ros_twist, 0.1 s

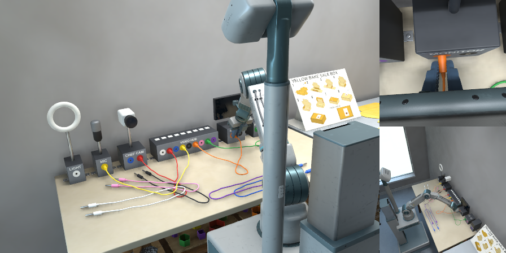R 721 -233 54, 49 1 -87, 1 -100 0, 12. Base. Camera -633 593 703, 86 -37 -35, -41 -91 -6

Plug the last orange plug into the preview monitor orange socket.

twist: {linear: {x: 0.000, y: 0.000, z: 0.000}, angular: {x: 0.00, y: 0.00, z: 0.00}}
gripper: {position: 0.000}
cmd_vel: {linear: {x: 0.000, y: 0.000}, angular: {z: 0.00}}
